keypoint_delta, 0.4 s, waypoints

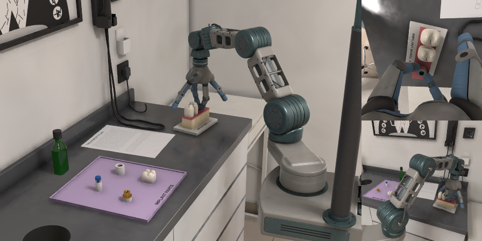R 68 750 1932, 0 100 0, -40 0 92, 20, tips 0 -19 158, 111 0 148, 0 19 158, -111 0 149. Camera 837, 0 39 92, 100 1 0

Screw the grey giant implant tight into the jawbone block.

R500499500486501512514501489t500505498i496500502m500493497r503500502
